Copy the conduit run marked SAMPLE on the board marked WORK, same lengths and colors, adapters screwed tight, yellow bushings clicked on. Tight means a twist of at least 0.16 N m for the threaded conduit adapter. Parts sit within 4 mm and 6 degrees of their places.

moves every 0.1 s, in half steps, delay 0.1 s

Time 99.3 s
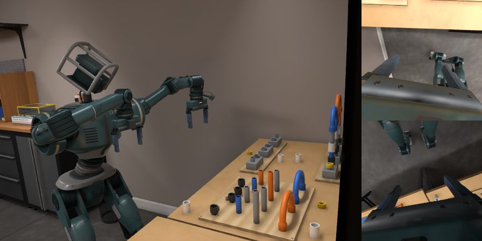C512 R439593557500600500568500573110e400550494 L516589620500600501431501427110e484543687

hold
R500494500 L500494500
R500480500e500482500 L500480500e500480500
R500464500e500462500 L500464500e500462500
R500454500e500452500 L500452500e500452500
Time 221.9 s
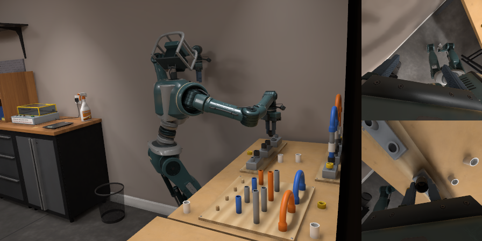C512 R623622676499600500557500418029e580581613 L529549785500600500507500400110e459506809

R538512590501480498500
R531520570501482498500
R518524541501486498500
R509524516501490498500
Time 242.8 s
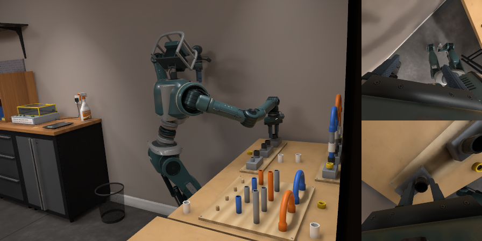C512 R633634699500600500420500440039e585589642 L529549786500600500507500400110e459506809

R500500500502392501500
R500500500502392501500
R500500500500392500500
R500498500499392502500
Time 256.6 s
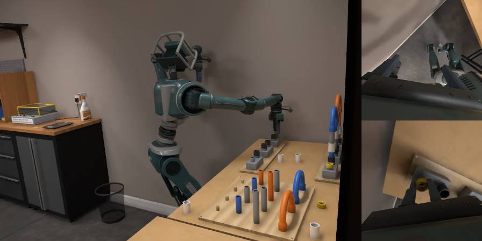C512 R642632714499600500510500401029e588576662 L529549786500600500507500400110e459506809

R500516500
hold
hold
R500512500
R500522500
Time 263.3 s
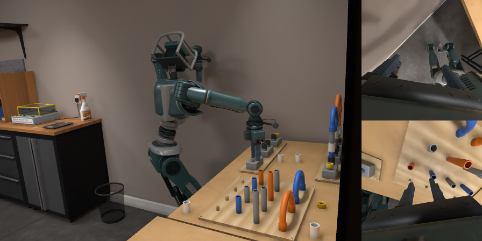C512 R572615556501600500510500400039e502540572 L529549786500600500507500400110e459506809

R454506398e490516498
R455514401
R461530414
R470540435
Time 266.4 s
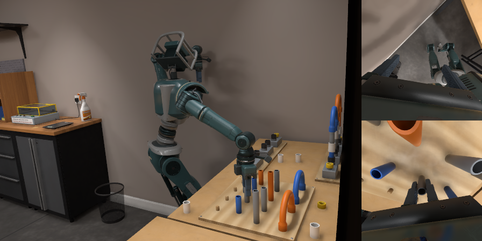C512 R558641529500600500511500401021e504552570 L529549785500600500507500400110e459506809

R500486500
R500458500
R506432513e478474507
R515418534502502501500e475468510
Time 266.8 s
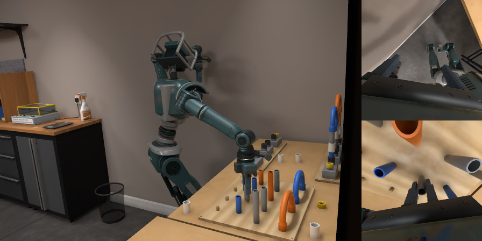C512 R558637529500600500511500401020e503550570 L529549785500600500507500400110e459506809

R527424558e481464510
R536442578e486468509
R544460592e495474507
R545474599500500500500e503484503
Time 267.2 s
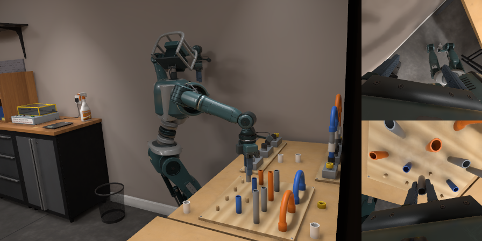C512 R562622540500600500510500400020e499543572 L529549786500600500507500400110e459506809

R546484602e511490500
R546490602e518494498
R546494602e527498496
R546496602e534504494
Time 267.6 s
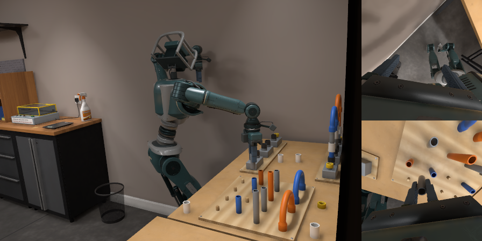C512 R572618561500600500510500400020e501540573 L529549785500600500507500400110e459506809

R548496602e542508493
R546496604e548514493
R546494604
R548494602
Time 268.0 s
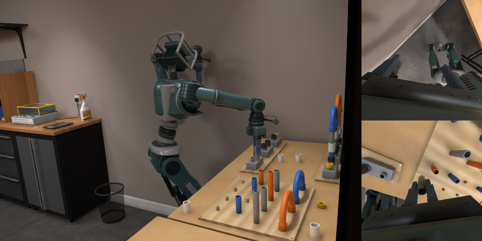C512 R581617582499600500510500400020e509542571 L529549785500600500507500400110e459506809

R546496602
R546496602
R546496602501500498500
R546496602
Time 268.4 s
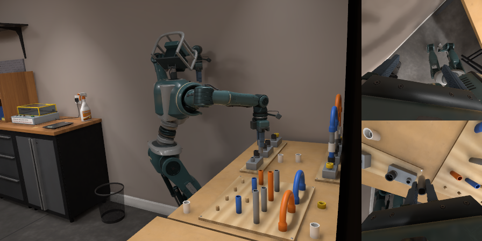C512 R591615604499600500510500400020e524548571 L529549785500600500507500400110e459506809

R546496604
R546496604
R546496602
R546494602
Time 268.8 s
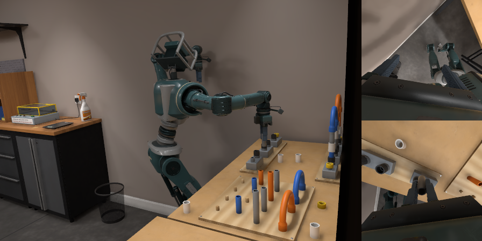C512 R600614626500600500510500400020e544559575 L529549785500600500507500400110e459506809

R546494602e593546564
R546496604e586538570
R546496604e583530579
R546496604e576528585
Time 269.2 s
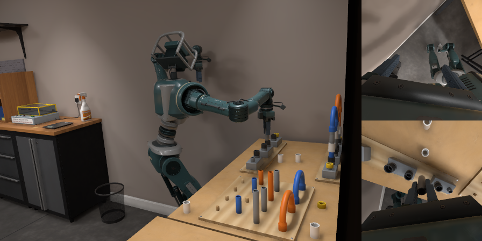C512 R610613647499600500510500400020e564570589 L529549785500600500507500400110e459506809

R546494602e568520589
R544496601e563510593
R546496602
R546496602
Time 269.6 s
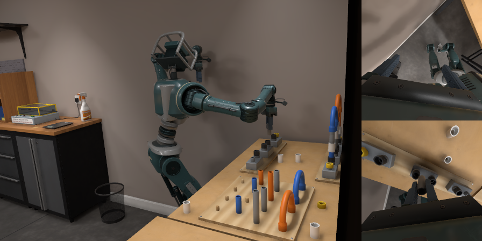C512 R619612669499600500510500400020e579574608 L529549785500600500507500400110e459506809

R542500596
R539508586
R530516565
R519520540
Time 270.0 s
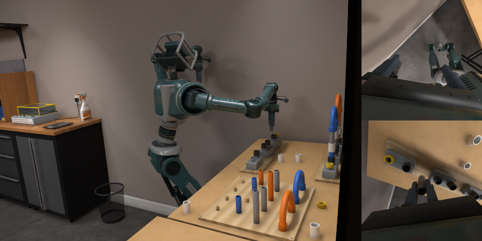C512 R628612689499600500510500400020e587574628 L529549786500600500507500400110e459506809

R509518516
R502512505
hold
R500502500
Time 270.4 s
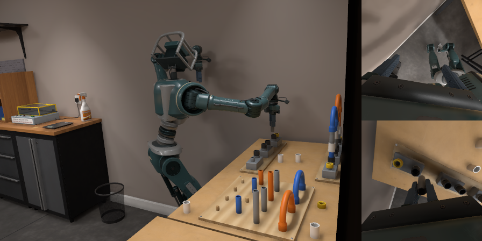C512 R630615695500600500510500400020e588575634 L529549785500600500507500400110e459506809

hold
hold
R507510509
R514518520
R515520523
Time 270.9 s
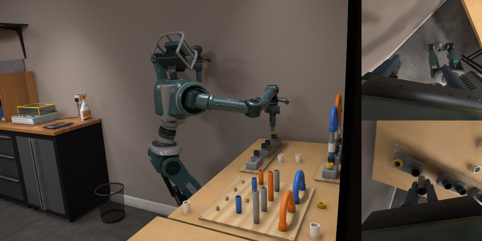C512 R631616695500600500510500400020e589575634 L529549785500600500507500400110e459506809

R512516518
R508512512
R504512506
R501516503
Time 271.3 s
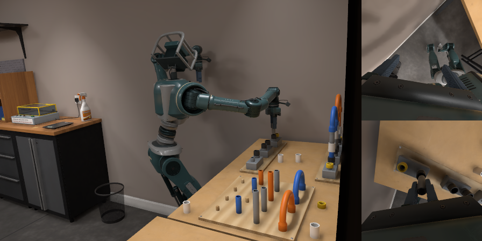C512 R633620699499600500510500400020e589576639 L529549785500600500507500400110e459506809

R500520500
R500514500
hold
hold
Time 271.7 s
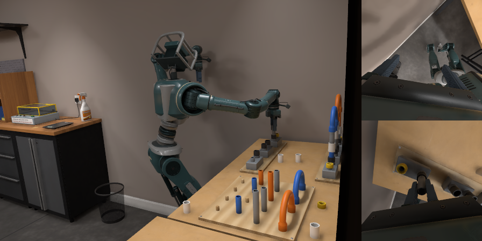C512 R634623700499600500510500401020e589577640 L529549785500600500507500400110e459506809

R500510500
R500520500
R500520500
R500514500
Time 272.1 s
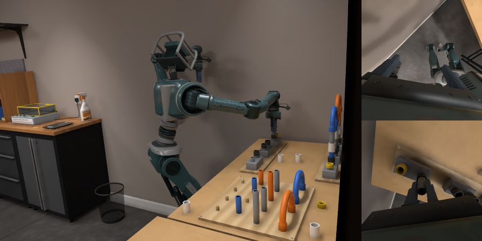C512 R634626700499600500510500400020e589578640 L529549785500600500507500400110e459506809

hold
hold
hold
R500500500
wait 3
R502502501500500500525
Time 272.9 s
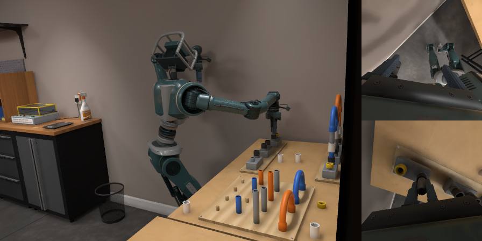C512 R634626700499600500510500401020e588579640 L529549785500600500507500400110e459506809

hold
R500500500
hold
hold
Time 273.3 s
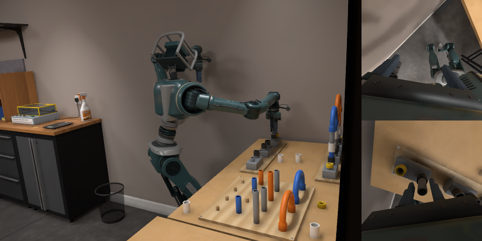C512 R634627700499600500510500401043e588579640 L529549786500600500507500400110e459506809

hold
R500492500
R500470500
R502444494499496497500
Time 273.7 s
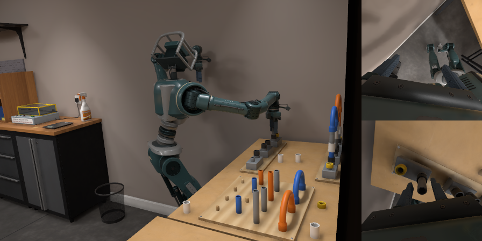C512 R634625700499600500510500401045e589578640 L529549786500600500507500400110e459506809

R505422482499488497500
R507424460500482500500
R514454430501478503500
R518490408499478502500
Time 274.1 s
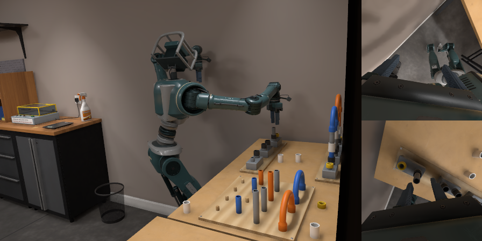C512 R635611694501600500519500402045e589572637 L529549786500600500507500400110e459506809

R519514400499478502500
R519528402500478500500
R518536404500478500500
R518542404500478500500
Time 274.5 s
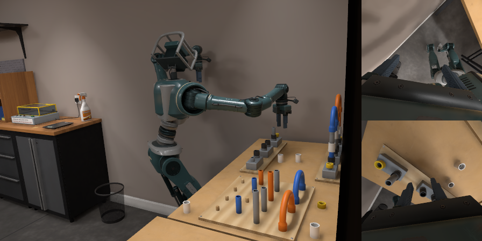C512 R639614673500600500535500406045e586572623 L529549786500600500507500400110e459506809

R518544404499478502500
R517546406499478502500
R518546408500478500500
R516548414498478499500
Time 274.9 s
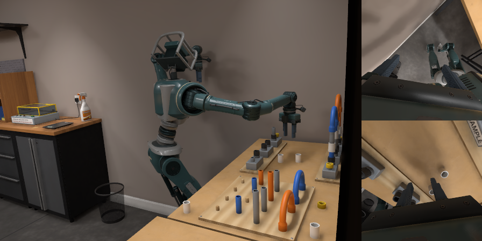C512 R643623654500600500550500413045e582574612 L529549786500600500507500400110e459506809

R515550424498478499500
R512546442500478500500
R506536464500482500500
R502524484500488500500
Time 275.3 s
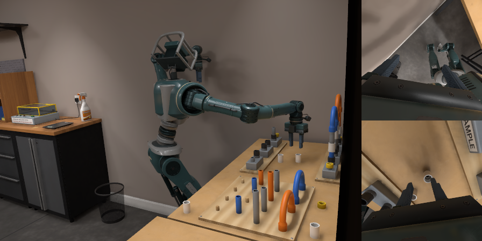C512 R646633639500600500563500422045e578576607 L529549785500600500507500400110e459506809

R501512496
R502504501
hold
R500500500
hold
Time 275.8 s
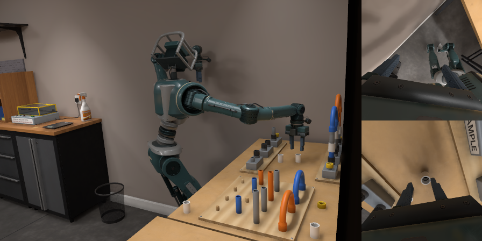C512 R646636638500600500566500425045e578577607 L529549785500600500507500400110e459506809

hold
R501504492
R503510486
R504514484
R504518491
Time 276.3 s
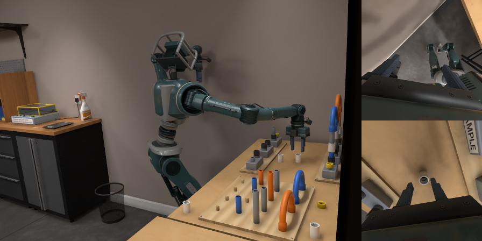C512 R647637636500600500565500424045e578577607 L529549785500600500507500400110e459506809

R501524496
R500530500
R501532498
R501530498
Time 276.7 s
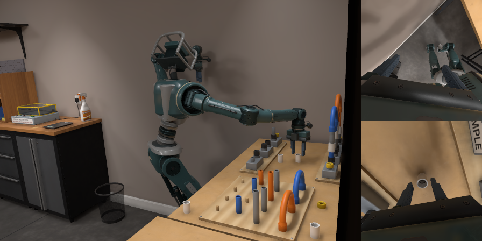C512 R647642635500600500565500424045e578579607 L529549786500600500507500400110e459506809

R498524499
R499516502
hold
hold
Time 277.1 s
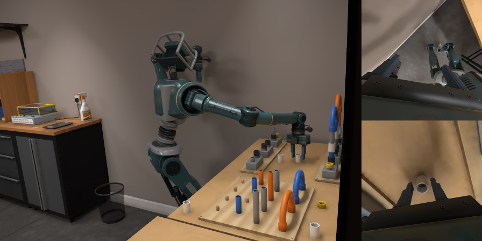C512 R647647635500600500565500424045e578581608 L529549785500600500507500400110e459506809

hold
R500500500501500498460
R500500500501500498460
R501500498500500500460
hold
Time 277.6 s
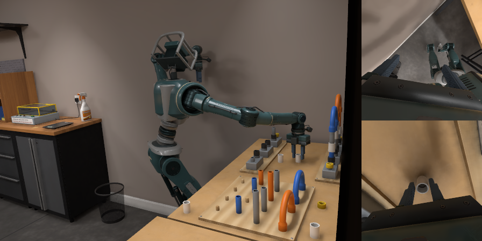C512 R647647636501600500565500424032e577581608 L529549785500600500507500400110e459506809

R500500500
hold
R499486504
R497462507
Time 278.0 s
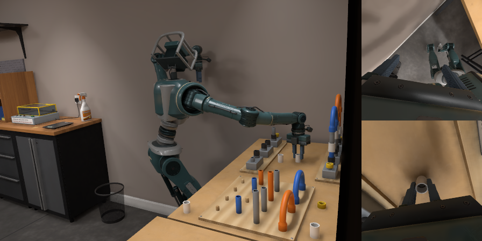C512 R647647635500600500566500424027e577581608 L529549785500600500507500400110e459506809

R494440526500498500500
R490432554500496500500
R485434578500496500500
R482442590500496500500
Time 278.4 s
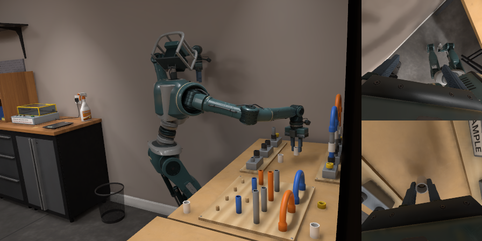C512 R646636641501600500567500425027e578577607 L529549785500600500507500400110e459506809

R482446592500494500500
R481446593500494500500
R481444593500494500500
R481444593502494501500
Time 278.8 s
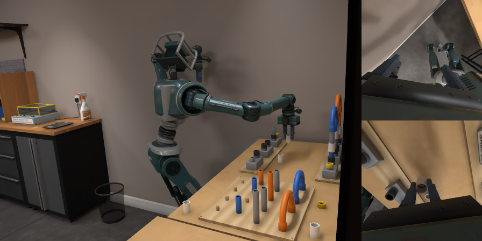C512 R642624660501600500569499428027e582575613 L529549785500600500507500400110e459506809

R482446592
R482448592500496500500
R480452589500494500500
R483462583500494500500
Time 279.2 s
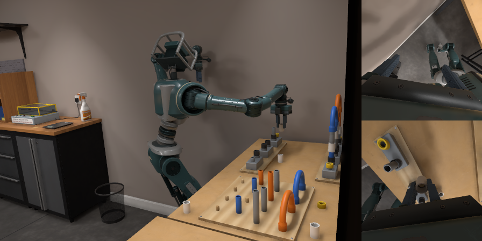C512 R638612679501600500572499430027e587571624 L529549785500600500507500400110e459506809

R488478564500496500500
R492498542500496500500
R496508520
R497508507
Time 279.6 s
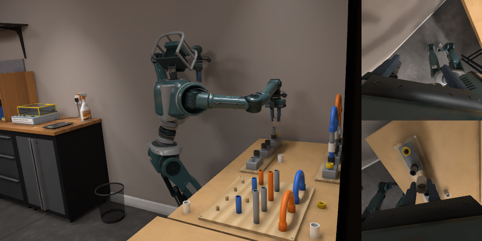C512 R634607693501600500574499433027e590569634 L529549786500600500507500400110e459506809

R499504502
hold
hold
hold
R498508512
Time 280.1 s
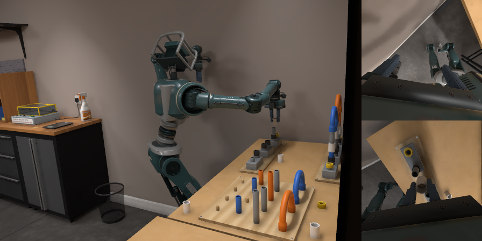C512 R634608694501600500575499434027e590570635 L529549786500600500507500400110e459506809

R495516524
R496518526
R498514521
R497512514
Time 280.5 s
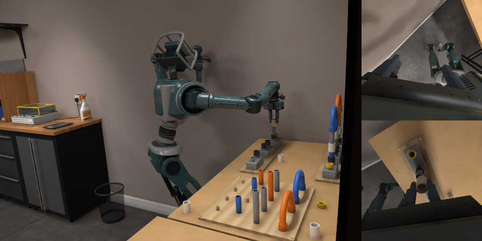C512 R634611698501600500575499433027e590571638 L529549786500600500507500400110e459506809

R497512507
R499516502
R500520500
R500514500
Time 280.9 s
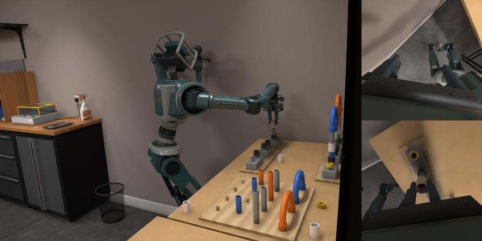C512 R633614700501600500575499434027e590572639 L529549786500600500507500400110e459506809

hold
hold
R500510500
R500520500
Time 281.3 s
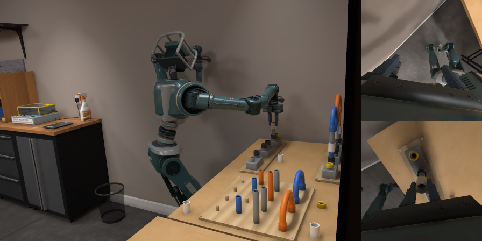C512 R633616700501600500575499433027e590573639 L529549786500600500507500400110e459506809

R500520500
R500514500
hold
hold
